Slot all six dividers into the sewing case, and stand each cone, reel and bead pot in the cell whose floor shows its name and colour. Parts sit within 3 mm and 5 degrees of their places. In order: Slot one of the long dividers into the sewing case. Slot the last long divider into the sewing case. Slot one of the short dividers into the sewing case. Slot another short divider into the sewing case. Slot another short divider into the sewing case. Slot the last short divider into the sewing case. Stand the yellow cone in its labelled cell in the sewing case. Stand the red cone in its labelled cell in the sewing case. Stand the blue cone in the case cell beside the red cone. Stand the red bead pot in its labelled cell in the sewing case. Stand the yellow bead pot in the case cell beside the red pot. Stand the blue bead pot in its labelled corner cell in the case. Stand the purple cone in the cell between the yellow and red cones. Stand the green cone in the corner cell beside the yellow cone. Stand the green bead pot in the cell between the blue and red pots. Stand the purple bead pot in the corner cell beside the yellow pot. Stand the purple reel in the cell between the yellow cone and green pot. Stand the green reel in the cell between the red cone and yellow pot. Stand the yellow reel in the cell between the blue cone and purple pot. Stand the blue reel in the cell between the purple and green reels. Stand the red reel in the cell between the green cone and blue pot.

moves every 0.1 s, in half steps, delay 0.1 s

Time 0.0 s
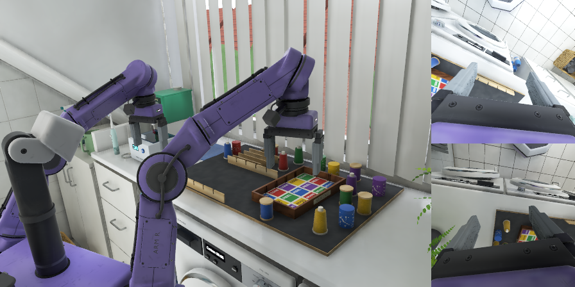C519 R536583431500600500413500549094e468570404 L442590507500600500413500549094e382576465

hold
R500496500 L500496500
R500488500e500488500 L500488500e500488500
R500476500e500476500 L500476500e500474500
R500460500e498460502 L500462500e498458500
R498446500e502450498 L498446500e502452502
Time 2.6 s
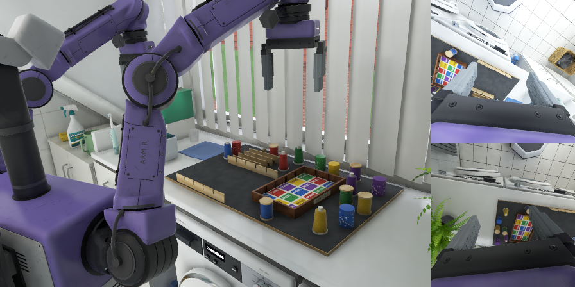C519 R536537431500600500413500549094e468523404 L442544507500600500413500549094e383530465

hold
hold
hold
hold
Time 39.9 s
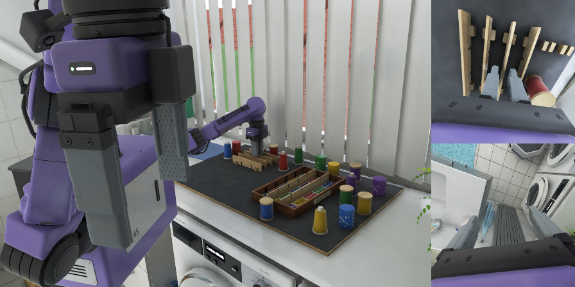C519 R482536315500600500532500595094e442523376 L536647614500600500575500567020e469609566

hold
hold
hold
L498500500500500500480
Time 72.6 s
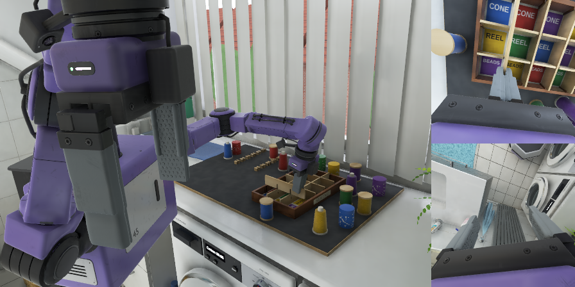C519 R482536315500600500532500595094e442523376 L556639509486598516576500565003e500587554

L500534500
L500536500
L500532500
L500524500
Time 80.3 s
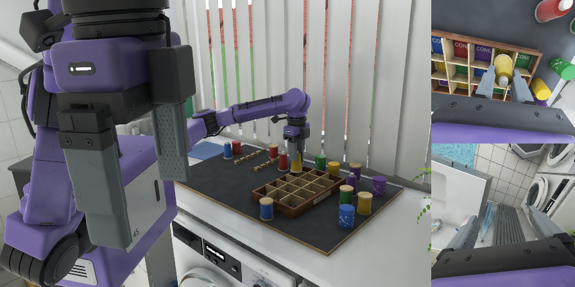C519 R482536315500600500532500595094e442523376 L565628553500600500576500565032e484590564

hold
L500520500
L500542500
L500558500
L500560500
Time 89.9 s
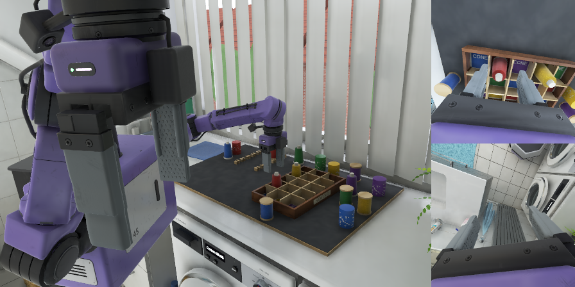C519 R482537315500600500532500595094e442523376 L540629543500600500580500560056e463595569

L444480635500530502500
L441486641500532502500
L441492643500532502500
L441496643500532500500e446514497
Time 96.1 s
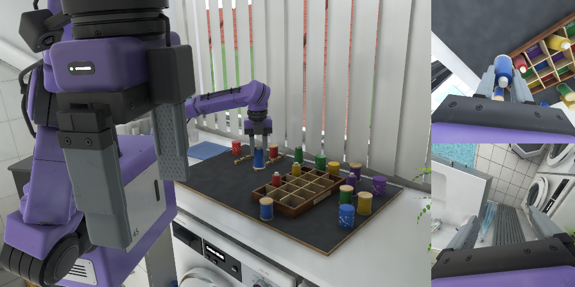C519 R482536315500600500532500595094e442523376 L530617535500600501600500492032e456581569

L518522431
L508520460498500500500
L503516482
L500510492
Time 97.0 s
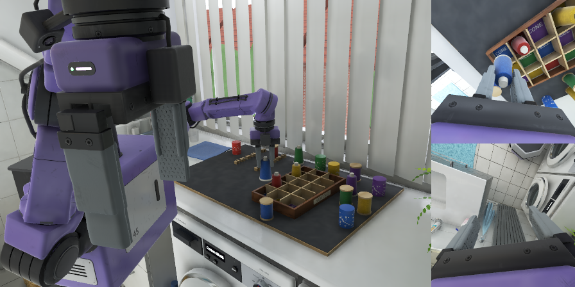C519 R482536315500600500532500595094e442523376 L533621525500600500600500492032e463582569

L500550502
L500570502
L500576502
L500572502
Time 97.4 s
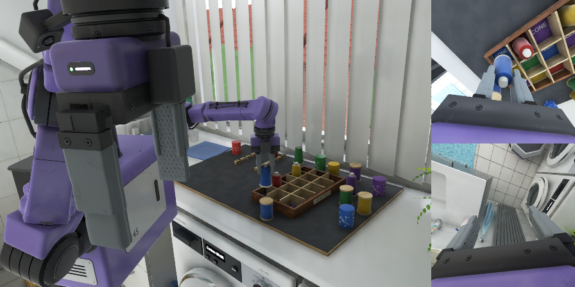C519 R482536315500600500532500595094e442523376 L533630526499600500600501492032e462583569

L500564500
L498548500
L500534500
hold
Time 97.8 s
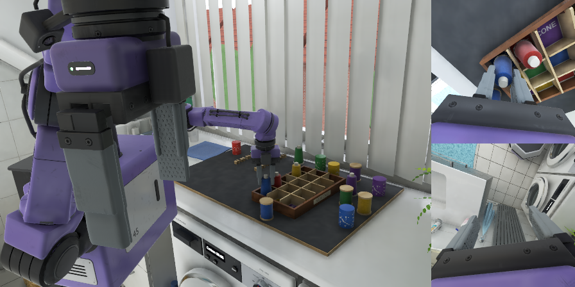C519 R482536315500600500532500595094e442523376 L533639526500600500600500492032e461584569

L500508500
hold
hold
L500500500500500500532
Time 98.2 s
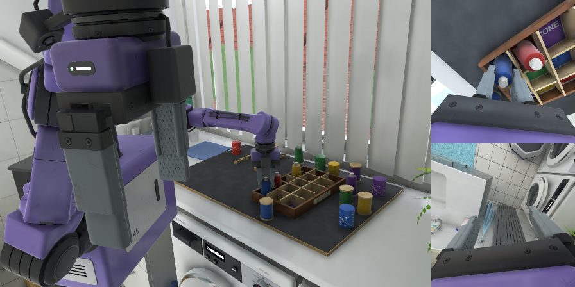C519 R482536315500600500532500595094e442523376 L533640526500600500600500492032e461584569

hold
L500500500
hold
L500496500
L498476500
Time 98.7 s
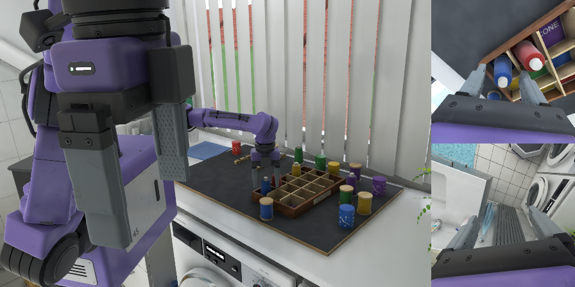C519 R482536315500600500532500595094e442523376 L533640526500600500600500492064e461584569

L498454502
L497442514
L494442534502500500500
L490456570504500500500
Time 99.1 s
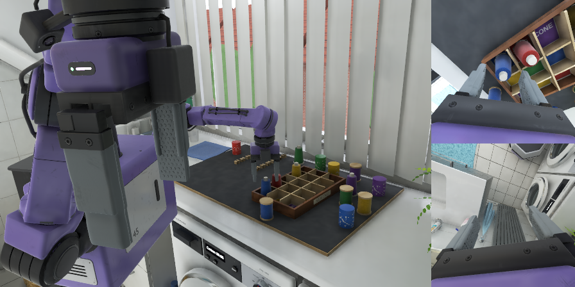C519 R482536315500600500532500595094e442523376 L532632528500600500600500492064e460583569

L484470605506500500500
L480484631508500500500
L475494647510500499500
L475498653510500499500
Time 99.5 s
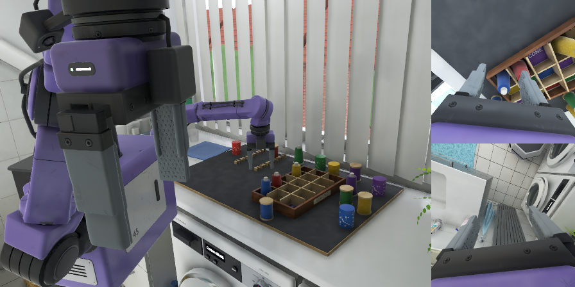C519 R482536315500600500532500595094e442523376 L530629546500600504600500492064e450583569

L475500653510500499500
L475500655510500501500
L475500655512500501500
L475500655512500501500
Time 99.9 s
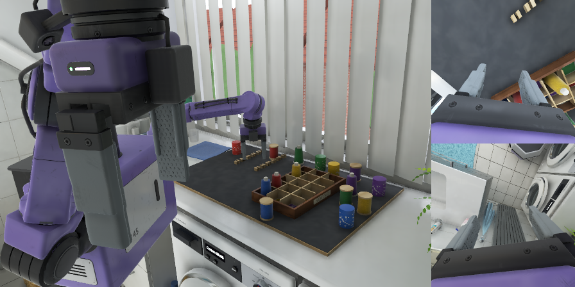C519 R482536315500600500532500595094e442523376 L526629570501600509600500492064e442585568

L475500655512500499500
L475500655512500499500
L475500655512500499500
L475500655512500499500
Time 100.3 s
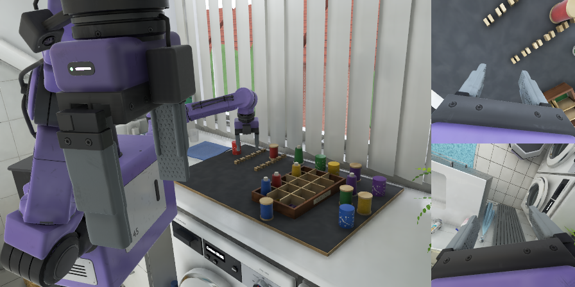C519 R482536315500600500532500595094e442523376 L522629595501599514600500492064e441588568

L477500653512500499500
L477500655512500499500
L477500655512500499500
L477500655512500499500
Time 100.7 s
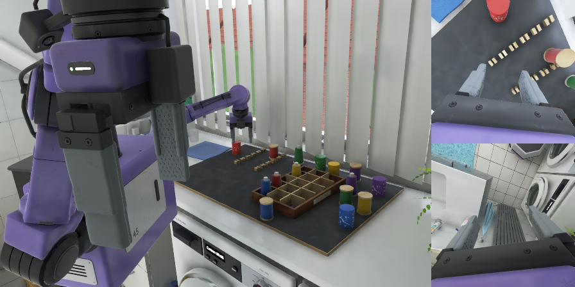C519 R482536315500600500532500595094e442523376 L518629619501598519600500492064e445591569

L477500649512500499500
L480500625
L486500595510500499500
L492500562
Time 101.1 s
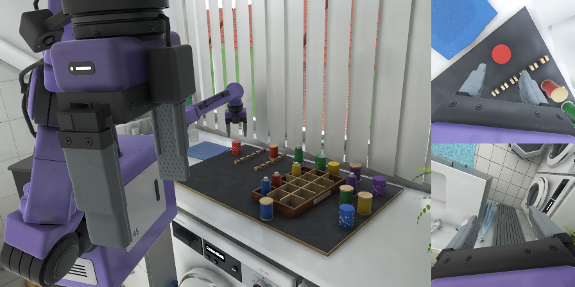C519 R482536315500600500532500595094e442523376 L514629640502597523600500492064e455591570

L496498538
L499498518504500500500
hold
hold
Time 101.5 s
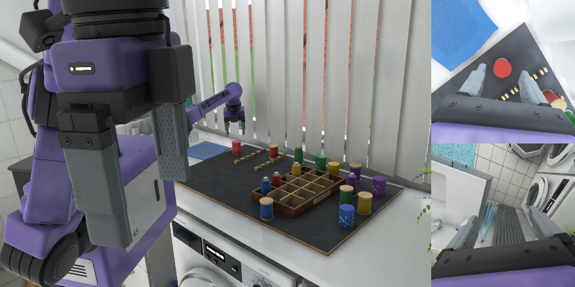C519 R482536315500600500532500595094e442523376 L514629645502597525600500492064e457591569

hold
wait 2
L500528500
L500556500
L500572500
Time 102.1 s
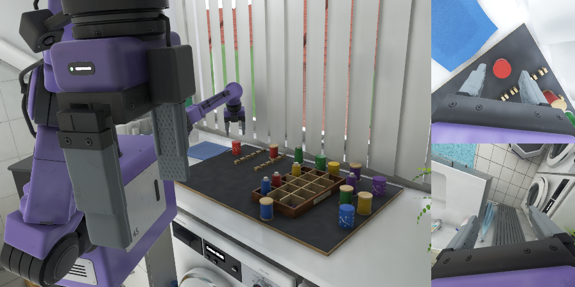C519 R482536315500600500532500595094e442523376 L514631645502597526600500492064e457591569

L500568500
L500550500
L500532500
hold
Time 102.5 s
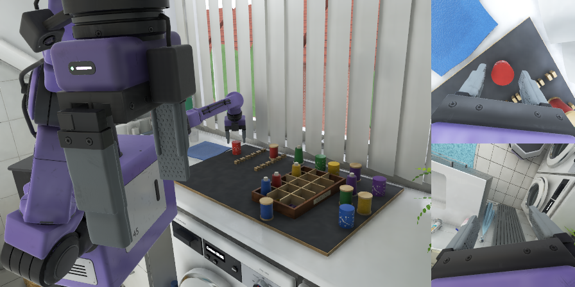C519 R482536315500600500532500595094e442523376 L514641645501597526600501492064e456593569

hold
L500502500
hold
hold
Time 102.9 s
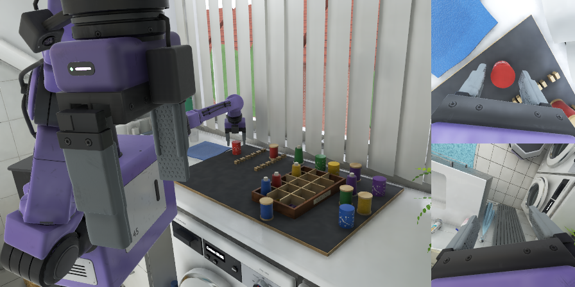C519 R482536315500600500532500595094e442523376 L514642645502597526600500492064e456593569

hold
L500500498500500500460
L500500498500500500460
L500500500500500500460
L500500500500500500490
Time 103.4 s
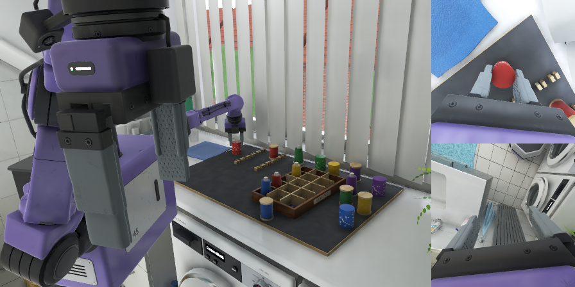C519 R482536315500600500532500595094e442523376 L514642645502597526600500492042e456593569

L500496500500500500490
L500476498500500500490
L502452492
L511428477
L521414455
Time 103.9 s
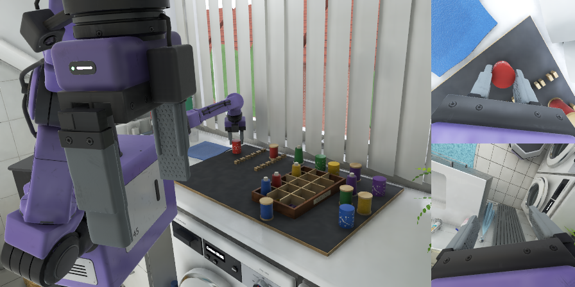C519 R482536315500600500532500595094e442523376 L514638645502597526600500492042e455592570

L535414426e486490501
L546422405
L553436385
L560450373
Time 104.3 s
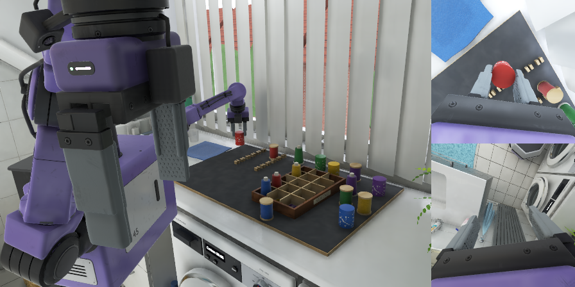C519 R482536315500600500532500595094e442523376 L520625633502596526600500492042e453590569

L562462365
L564472362
L565480360
L567486360
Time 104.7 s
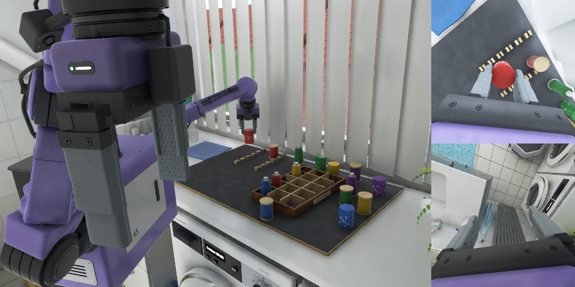C519 R482536315500600500532500595094e442523376 L530619613502596527600500492042e453587569

L567490358
L567494358
L567496358
L567500358
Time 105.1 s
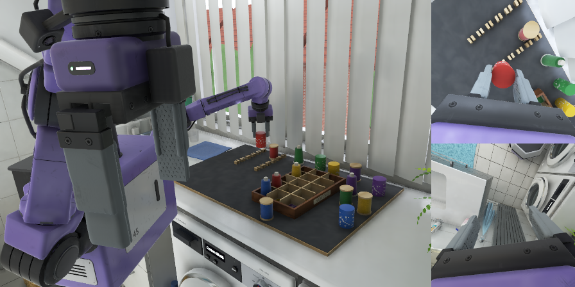C519 R482536315500600500532500595094e442523376 L540617591502596526600500492042e459585569

L567502358
L567502360
L567502360
L567504360
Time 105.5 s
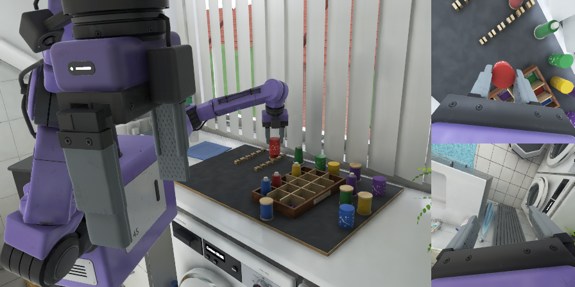C519 R482536315500600500532500595094e442523376 L551617568502597526600500492042e472586567

L567506360
L565510360
L564516362
L564522364
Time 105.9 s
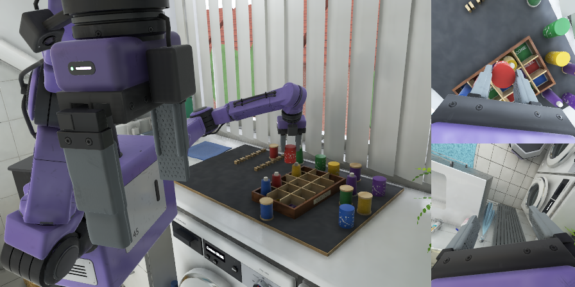C519 R482536315500600500532500595094e442523376 L562618546501597526600501492042e488589561

L557532377
L551540393
L535542424
L521538451
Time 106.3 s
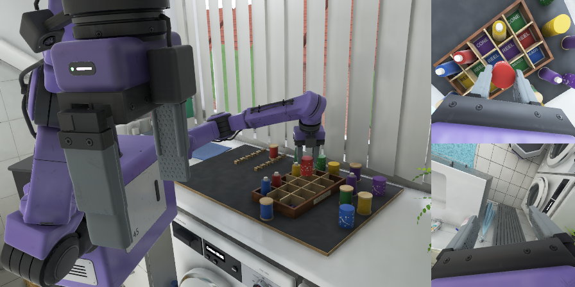C519 R482536315500600500532500595094e442523376 L571624527501597526600501492042e501593553

L509528477
L505520490
hold
hold
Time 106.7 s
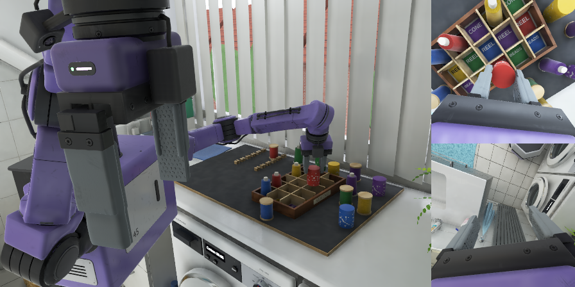C519 R482536315500600500532500595094e442523376 L573628523502597526600500492042e502594552

L500502500
hold
hold
hold
L498520500
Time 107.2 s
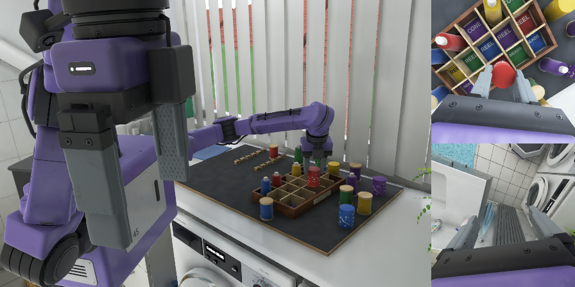C519 R482536315500600500532500595094e442523376 L573629523502597526600500492042e502594552

L498542500
L498558502
L500558502
L500546502
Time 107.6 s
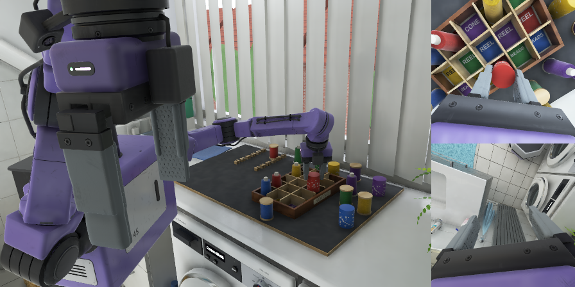C519 R482536315500600500532500595094e442523376 L573636523501597526600501492042e501596552

L500532500
L500518498
hold
hold
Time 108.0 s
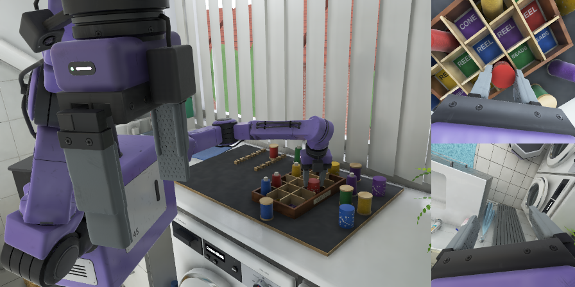C519 R482536315500600500532500595094e442523376 L573640523502597526600500492042e501597553

hold
L498500500500500500522
hold
hold
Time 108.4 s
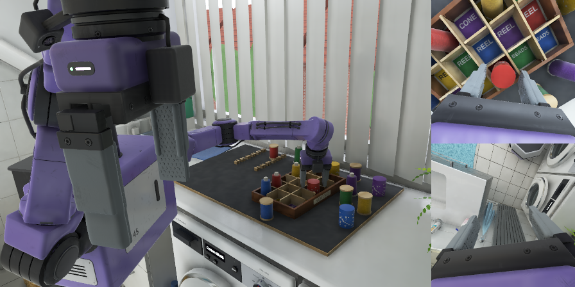C519 R482536315500600500532500595094e442523376 L573641523502597526600500492064e501596553

L500500500
L500496500
L500480500
L502460502
L513450517504504500500
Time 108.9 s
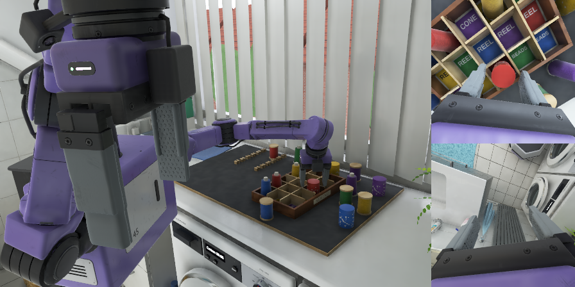C519 R482536315500600500532500595094e442523376 L573638523502597526600500492064e501596553

L528450536508508498500
L550460567514514499500e517502485
L570472594518518497500e521508481
L585484613520520497500e523508477
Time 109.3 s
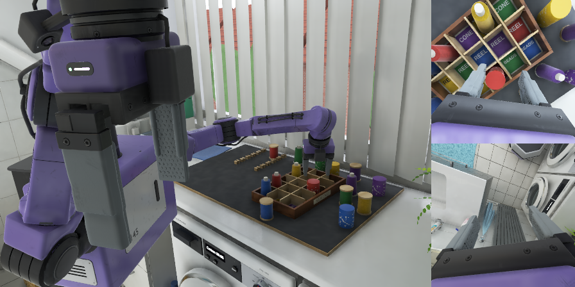C519 R482536315500600500532500595094e442523376 L579631531504595531599500486064e503595551

L593490622522522495500e528504474
L597492626524524493500
L593492624525524491500
L580494605522522493500
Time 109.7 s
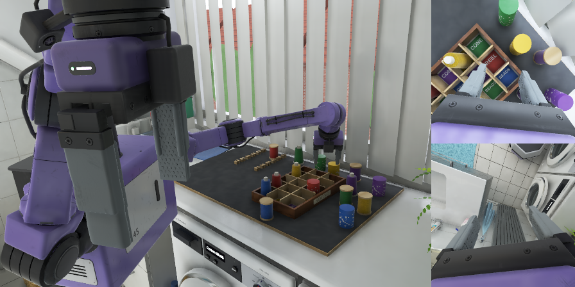C519 R482536315500600500532500595094e442523376 L594630551510591541597501475064e508596546

L561494582518518493500
L541496553
L524494532508508494500
L513496515504504496500
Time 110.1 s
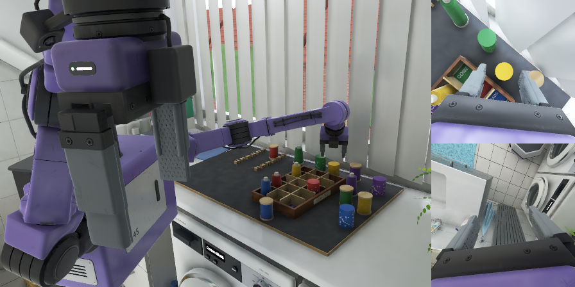C519 R482536315500600500532500595094e442523376 L602629561515587546595501468064e511595542

hold
hold
hold
hold
L500530500
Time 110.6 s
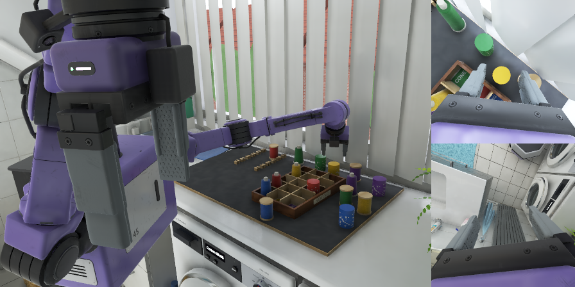C519 R482536315500600500532500595094e442523376 L603629562516587547594500467064e511595542

L500556498
L500572498e496528502
L500568500e496526502
L500552500
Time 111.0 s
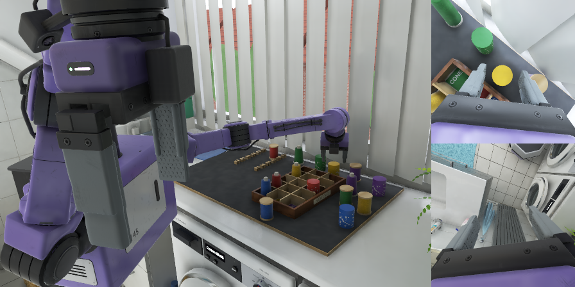C519 R482536315500600500532500595094e442523376 L603638562516587547594500467064e511598543

L500534500
hold
hold
hold
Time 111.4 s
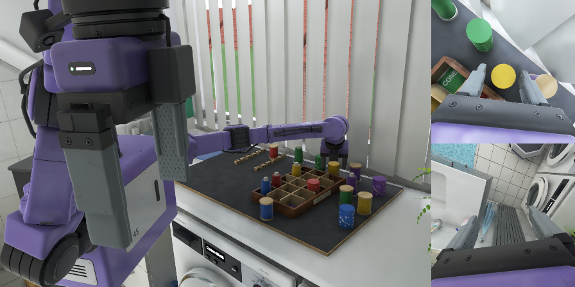C519 R482536315500600500532500595094e442523376 L603642562516587547594500467064e510600543

hold
L500500500500500500460
L500500500500500500460
L500500500500500500460
L500500500500500500490
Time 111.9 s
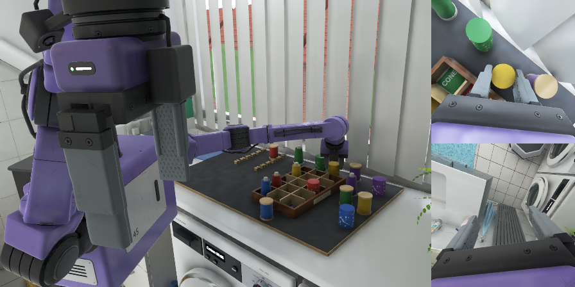C519 R482536315500600500532500595094e442523376 L603642562516587547594500467042e511600543

L498486498500500500490
L498464498500500500490
L492436492
L483416481
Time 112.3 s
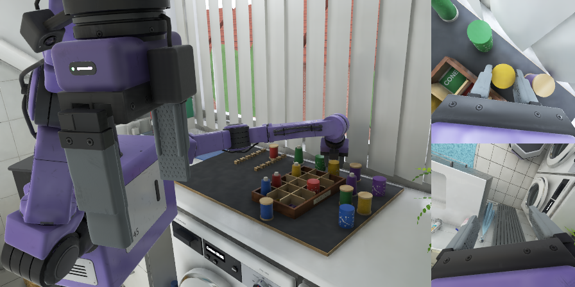C519 R482536315500600500532500595094e442523376 L603638562517587547594500467042e510598543

L468408464
L453414447
L436430428e472488530
L423446411e468492532
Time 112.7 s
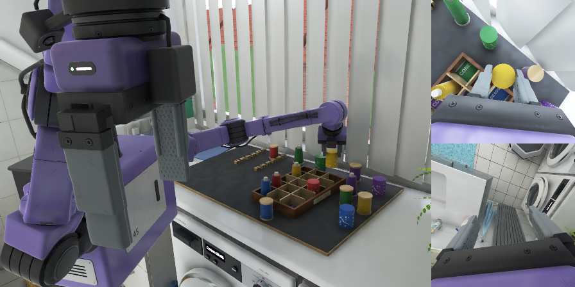C519 R482536315500600500532500595094e442523376 L597625554517586547594499466042e507594547

L412464401e470492530
L406478394e472490526
L404490390
L403498388
